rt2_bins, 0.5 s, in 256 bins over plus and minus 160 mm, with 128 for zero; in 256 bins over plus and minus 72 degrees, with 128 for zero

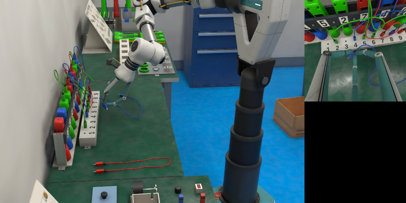R 552 -284 108, 48 -27 -84, -81 -51 -30, 6, tips 0 -15 199, 5 3 197, -7 3 197. Base. Camera 1041 1111 863, -41 -79 -45, -89 46 0

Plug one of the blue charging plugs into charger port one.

0 172 162 126 78 131 169 233 128 128 128 128 127 128 128 127 129 128 128 128
